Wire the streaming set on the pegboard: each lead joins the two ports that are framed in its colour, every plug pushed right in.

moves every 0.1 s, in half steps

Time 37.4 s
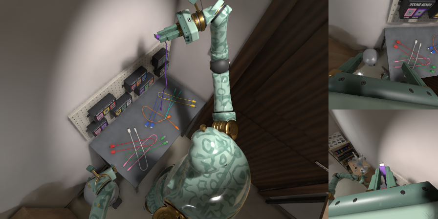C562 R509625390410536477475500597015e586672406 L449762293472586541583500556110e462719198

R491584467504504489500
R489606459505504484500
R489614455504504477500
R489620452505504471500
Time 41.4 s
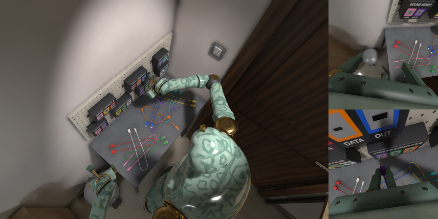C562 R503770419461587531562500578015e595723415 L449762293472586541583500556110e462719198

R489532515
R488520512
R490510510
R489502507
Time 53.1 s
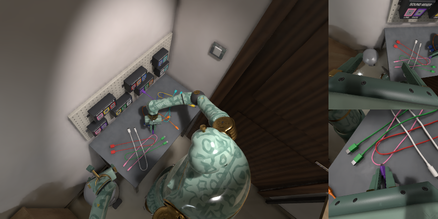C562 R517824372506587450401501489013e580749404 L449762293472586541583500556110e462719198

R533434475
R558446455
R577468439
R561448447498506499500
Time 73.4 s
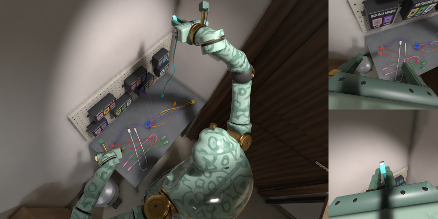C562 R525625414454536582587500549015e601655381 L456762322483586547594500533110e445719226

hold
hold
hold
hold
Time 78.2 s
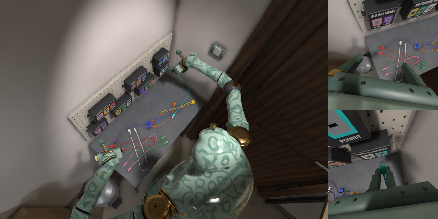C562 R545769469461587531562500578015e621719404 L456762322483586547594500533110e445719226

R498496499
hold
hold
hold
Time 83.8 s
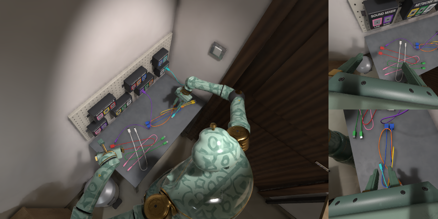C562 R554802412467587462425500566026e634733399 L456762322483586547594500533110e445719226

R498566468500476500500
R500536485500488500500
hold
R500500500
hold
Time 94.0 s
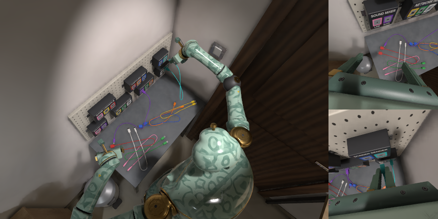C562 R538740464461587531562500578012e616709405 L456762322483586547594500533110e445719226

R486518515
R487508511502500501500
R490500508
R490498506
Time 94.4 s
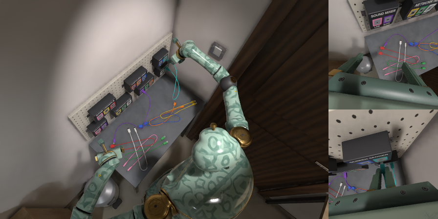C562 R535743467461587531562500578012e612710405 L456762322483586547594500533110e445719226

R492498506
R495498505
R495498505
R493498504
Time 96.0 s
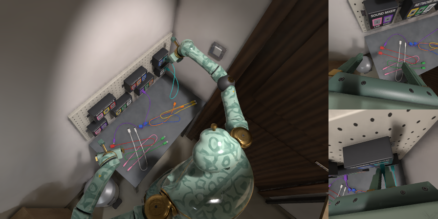C562 R532743468460586532562500578011e608709405 L456762321483586548594500533110e445719226

R492502508506500508500
hold
R492500508501500502500
hold
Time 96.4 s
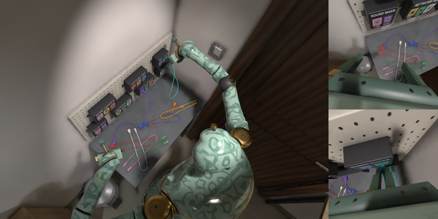C562 R532743468458584533562500578011e610710405 L456761321483586548594500533110e445719226

hold
R487500511500500500500
R484500514501500498500
R484502514503500503500
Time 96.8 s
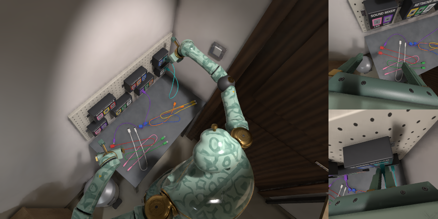C562 R532743468460586531562500579011e607709405 L457761321483586548594500533110e445719227

R484504514508502508500
R484502514507502506500
R484502512501500502500
hold
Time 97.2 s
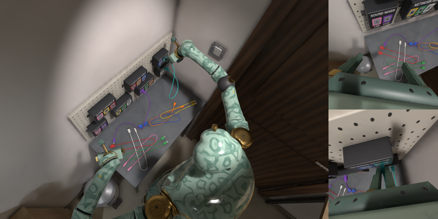C562 R532743468460586533562500578011e608709405 L457761321483586548594500533110e445719226

R484502514
hold
hold
R492500508 L527520522498510499460
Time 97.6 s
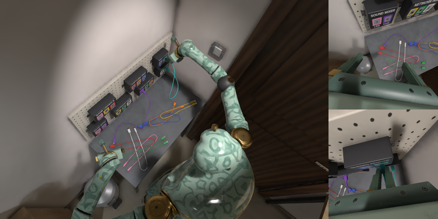C562 R532743468460586532562500578011e607709405 L457761321483586548594500533110e445719226

R499500502503500503511 L562536540499524498460
R500500500 L582544547501534498460
R502498499 L594546549500540500460
R513476489 L601546548502546501460
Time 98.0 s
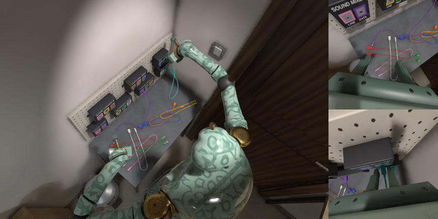C562 R532743468459585533562500578022e609709405 L473771331495587549599500510068e443728239

R526458480 L601548548502550501461
R543454464499502498500 L599550546500552500500
R558460447495506496500 L597550545500552500500
R570464432495514496500 L599552546501552498500
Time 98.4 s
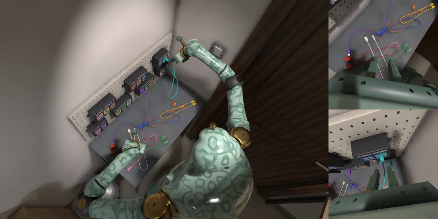C562 R541734461461586533564500577022e621706405 L495782342514587547596500472029e446739256

R574470421497522497500 L598552545502552499500
R566488408499530498500 L594554542502550501500
R557506404498534499500 L590556541500548500500
R543522404498532499500 L585558540501542498500
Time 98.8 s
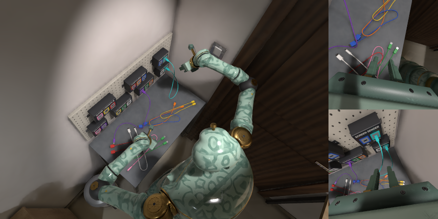C562 R555731442469586540579500562022e639704400 L516795352531587539578500437029e455748273

R529534408498526499500 L575560537502534499500
R518536420499518498500 L557558528502524501500
R512534435497512497500 L539554517500514500500
R506522464 L518532509500506500500
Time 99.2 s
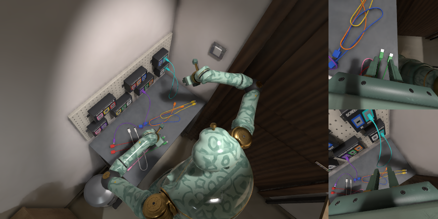C562 R560738425475586544587500549022e644704398 L530807358538587532564500423029e465756283

R501508488
hold
R501500498500500500500
hold
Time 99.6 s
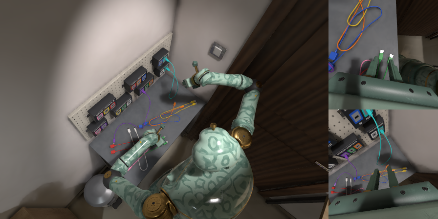C562 R560739424476587544587500549022e644705398 L530809359539587532563500423029e465756284

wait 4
R501498498
hold
R500498500
hold
hold
L502524507500498500495
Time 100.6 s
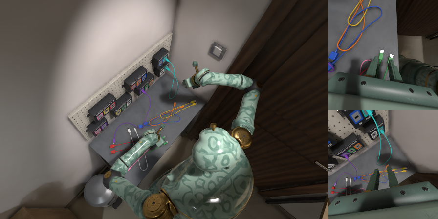C562 R560739424476587544587500549022e644704398 L530809359538587532564500423029e465756283

L503546513500496500500
L505542512500496500500
L502530507500496500500
L501528502
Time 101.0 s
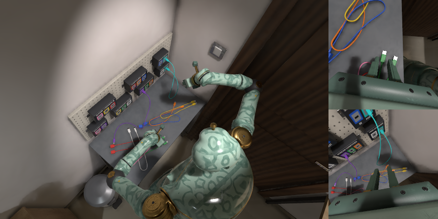C562 R560739424476587544587500549022e644704398 L531818361538587532566500425024e469760284

L500526500502498501500
L500522500
L500518500
L500512500
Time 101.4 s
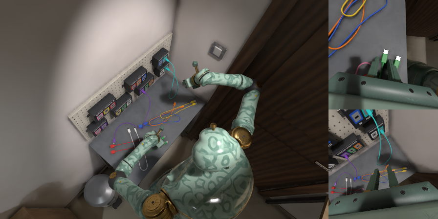C562 R560739424476587544587500549022e644704398 L531822361537587533566500425024e471763283

L500508500
hold
hold
hold
L502502501500500500476
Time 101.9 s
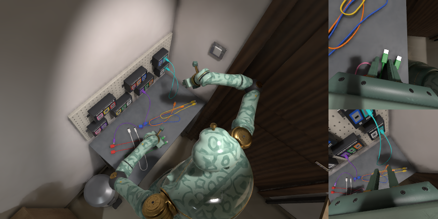C562 R560739423476587544587500549022e644704398 L531824361537587533566500425024e472763283

L503502503
hold
hold
hold
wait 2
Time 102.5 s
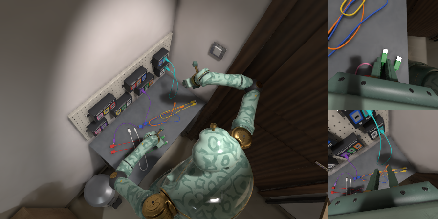C562 R560739423476587544587500549022e644705398 L531824362537587533566501425014e472763283

L499458498498498499500
L493412496498496499500
L485384494500490500500
L480374488500486500500
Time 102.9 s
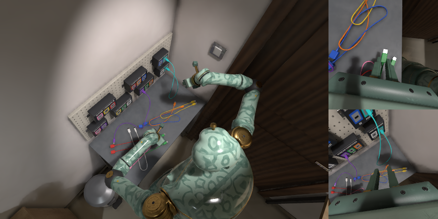C562 R560739424476587544587500549022e644705398 L529808361536587535569500428014e466757284

L475372487500482500500
L473374486498478499500
L471374484498476499500
L469374483500476500500
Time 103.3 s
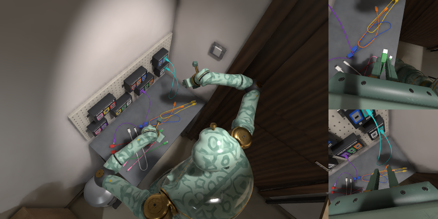C562 R560739424476587544587500549022e644705398 L523780358530587540580500440014e457742285

L465372482500474500500
L465376482498474501500
L465376482498474501500
L464376482500474500500
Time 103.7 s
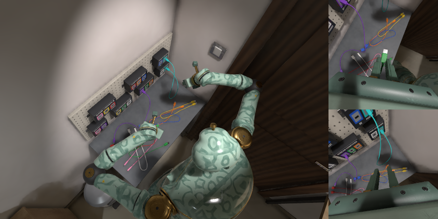C562 R560739424476587544587500549022e644705398 L516753355521587545590500457014e450721285

L464374480500476500500
L462372479500476500500
L464376480500478500500
Re500500500 L465376482502480501500e501416467
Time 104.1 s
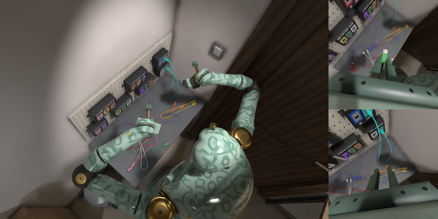C562 R560739424476587544587500549022e644705398 L508726350514586549596500473014e447698279

L464372482507486498500
L465374482513490497500
L465374482519494497500
L469372485526498495500
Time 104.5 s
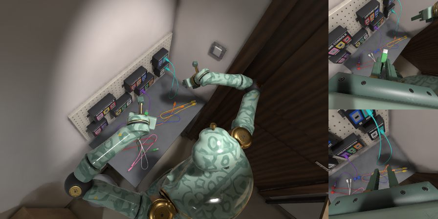C562 R560739424476587544587500549022e644704398 L500698346511581558598500481014e447685270

L468370487531500494500
L466372487533500494500e500486471
L466370487535500495500
L468370487535500495500
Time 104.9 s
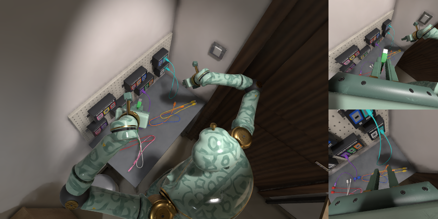C562 R560739424476587544587500549022e644704398 L493669343515564575598500481014e447681262

L469370485533500494500
L469370485533500494500
L471378486529500493500
L475386487524498494500
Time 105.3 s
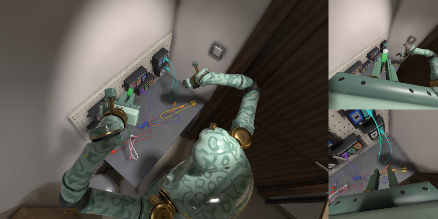C562 R560739423476587544587500549022e644704398 L486641340517545588598500481014e449676260

L480404488518498496500
L484424491513500499500
L491458495
L497486497
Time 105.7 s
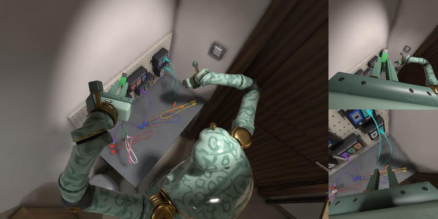C562 R560739423476587544587500549022e644704398 L482625338518536592598500481014e452670261

L500498500
hold
hold
hold
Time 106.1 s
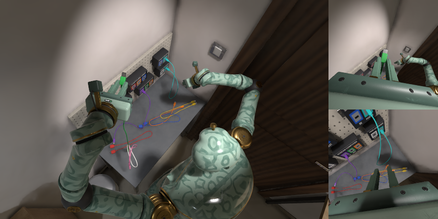C562 R560739424476587544587500549022e644704398 L482625338518536592598500481014e453670261

hold
L502500499
hold
L501498498
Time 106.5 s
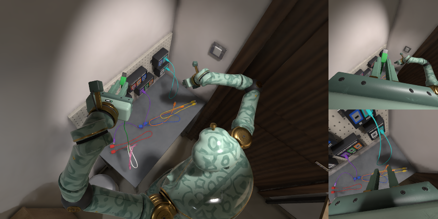C562 R560739423476587544587500549022e644704398 L482625338518536592598500481014e453670261

L501498498
hold
hold
hold
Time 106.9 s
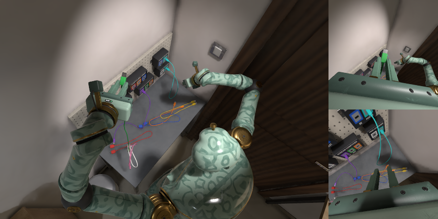C562 R560739423476587544587500549022e644704398 L482625338518536592598500481014e453670261

hold
hold
hold
hold
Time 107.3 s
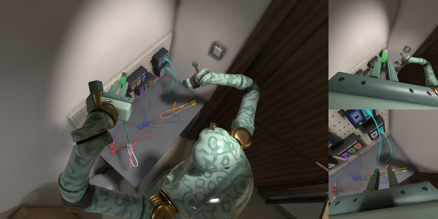C562 R560739424476587544587500549022e644704398 L482625338518536592598500481014e453670261

hold
hold
hold
hold
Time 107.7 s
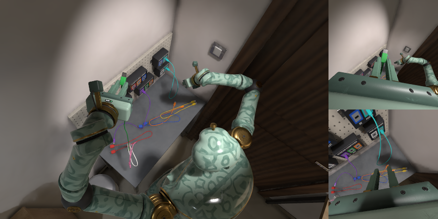C562 R560739424476587544587500549022e644704398 L482625338518536592598500481014e453670261

hold
hold
hold
hold
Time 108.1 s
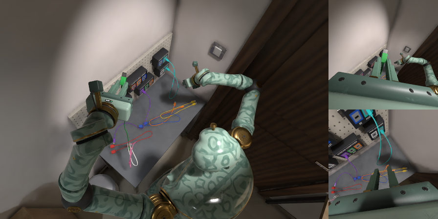C562 R560739424476587544587500549022e644704398 L482625338518536592598500481014e453670261

hold
hold
hold
hold
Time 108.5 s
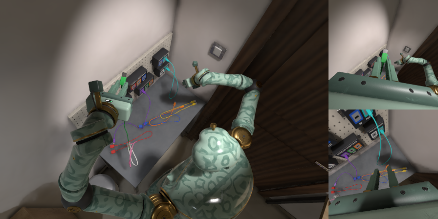C562 R560739424476587544587500549022e644704398 L482625338518536592598500481014e453670261

hold
hold
hold
hold
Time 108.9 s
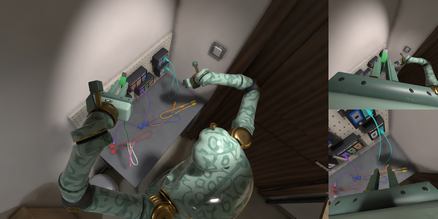C562 R560739424476587544587500549022e644704398 L482625338518536592598500481014e453670261

hold
hold
hold
hold
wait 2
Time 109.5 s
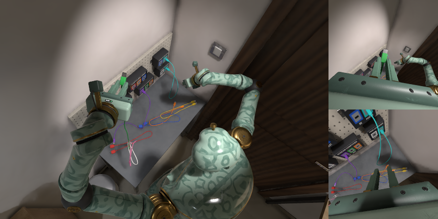C562 R560739424476587544587500549022e644704398 L482625338518536592598500481014e453670261

hold
hold
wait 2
L513540514496500501500
L525582530489498501500
